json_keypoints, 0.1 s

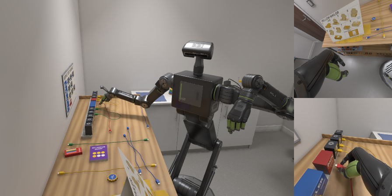R 138 -864 56, 36 -46 -81, -74 -67 6, 2, tips 15 34 124, 16 58 125, 6 45 63, -10 43 56, -22 42 51. L 377 363 336, -24 -1 -97, -97 10 23, 7, tips 15 -31 125, 16 -62 126, 6 -44 74, -10 -40 65, -22 -39 59. Base. Camera 1266 581 781, -73 -59 -35, -63 77 3
{"right": {"points": [94.6, -807.9, 153.6, 145.8, -856.1, 55.8, 129.3, -871.1, 57.1], "thumb": [15.3, 34.2, 124.4], "index": [15.8, 58.2, 125.4], "middle": [6.5, 44.8, 62.8], "ring": [-10.1, 43.0, 55.9], "little": [-21.9, 41.9, 51.0]}, "left": {"points": [405.2, 364.4, 453.1, 363.7, 364.2, 339.7, 389.9, 361.5, 333.3], "thumb": [15.1, -31.0, 125.0], "index": [15.6, -62.5, 125.6], "middle": [5.8, -43.6, 73.9], "ring": [-9.9, -39.7, 65.5], "little": [-21.5, -39.2, 59.3]}, "base": [0.0, 0.0, 0.000]}

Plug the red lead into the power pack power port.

{"right": {"points": [97.3, -812.4, 150.8, 147.9, -860.8, 52.8, 132.9, -874.1, 53.7], "thumb": [15.6, 45.5, 121.2], "index": [17.4, 47.2, 121.6], "middle": [6.4, 44.9, 62.8], "ring": [-10.6, 42.8, 55.6], "little": [-21.5, 41.9, 51.1]}, "left": {"points": [405.3, 364.3, 453.1, 364.0, 364.1, 339.6, 389.8, 361.5, 333.4], "thumb": [15.8, -30.2, 124.9], "index": [15.1, -62.4, 125.5], "middle": [5.7, -43.7, 74.0], "ring": [-9.9, -39.6, 65.5], "little": [-21.4, -39.2, 59.3]}, "base": [-0.1, -0.1, 0.000]}
